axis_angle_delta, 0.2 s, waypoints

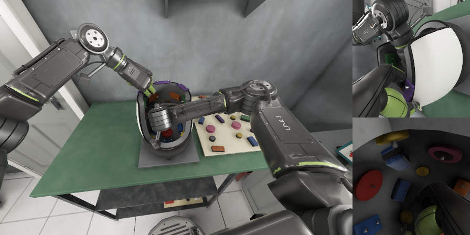R 532 -110 133, 45 -72 -53, 78 60 -16, 18, tips 15 24 125, 15 70 126, 6 44 74, -10 40 66, -22 39 60. L 556 -3 258, 59 -22 -78, 63 72 28, 15, tips 14 -32 124, 23 -61 125, 5 -61 125, -10 -43 56, -22 -42 51. Base. Camera 106 -19 510, 71 -18 -68, -24 -97 0

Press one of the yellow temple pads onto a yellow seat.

right position: 0.0 0.0 0.0; gripper: 1.1; thumb: 0.0 0.5 0.0; index: 0.0 -0.6 0.0; middle: 0.0 0.0 0.0; ring: 0.0 0.0 0.0; little: 0.1 0.0 -0.1
left position: -0.2 -0.2 -0.2; rotation: 0.46 0.04 -0.89 0.5; gripper: 0.1; thumb: 0.9 -5.2 -3.5; index: -0.4 2.7 -1.3; middle: 0.0 2.4 -1.4; ring: 0.0 0.1 0.0; little: 0.0 0.0 0.0
base: 0.0 0.0 0.0
